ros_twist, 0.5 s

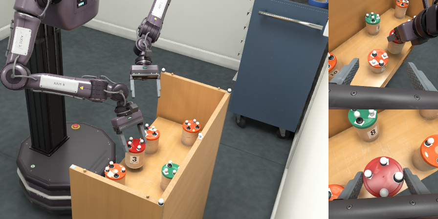R 521 -273 112, 51 -23 -83, -42 -91 0, 76. L 468 -89 214, 44 -64 -62, -82 -57 0, 92. Camera 1012 -1322 1109, -28 76 -58, 91 41 9

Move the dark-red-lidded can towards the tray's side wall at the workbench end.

right_twist: {linear: {x: 0.000, y: 0.000, z: 0.036}, angular: {x: 0.00, y: 0.00, z: 0.00}}
right_gripper: {position: 0.067}
left_twist: {linear: {x: 0.000, y: 0.000, z: 0.000}, angular: {x: 0.00, y: 0.00, z: 0.00}}
left_gripper: {position: 0.092}
